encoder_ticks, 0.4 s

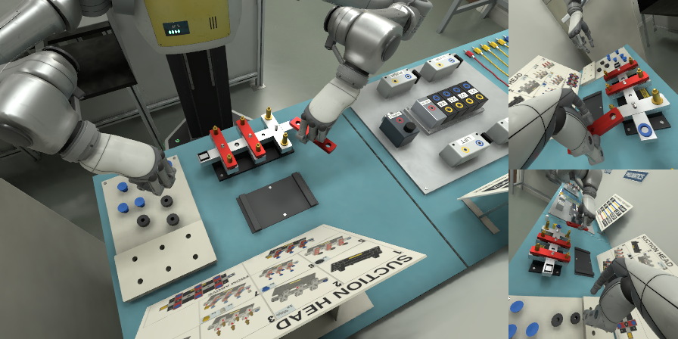R joints 66 61 -44 115 96 -70 -4, 607 -145 153, 0 0 -100, 34 94 0, 18, tips 15 27 134, 17 75 135, 7 47 80, -11 44 71. L joints 44 67 -28 130 86 -73 6, 546 215 107, 1 0 -100, -50 86 0, 11, tips 17 -32 122, 18 -68 123, 7 -48 67, -11 -47 60. Torso joints 629. Base. Camera 911 -21 642, -50 13 -86, 25 97 0
2804,2744,1545,3357,3138,1248,2004,18,15,27,134,17,75,135,7,47,80,-11,44,71,2550,2812,1734,3527,3025,1221,2112,11,17,-32,122,18,-68,123,7,-48,67,-11,-47,60,629,0,0,2048

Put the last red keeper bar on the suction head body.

2804,2744,1545,3357,3138,1248,2004,18,14,27,134,17,75,135,7,47,80,-11,43,71,2595,2779,1731,3600,3126,1193,2052,0,17,-41,119,20,-58,119,7,-48,67,-11,-47,60,629,0,0,2048
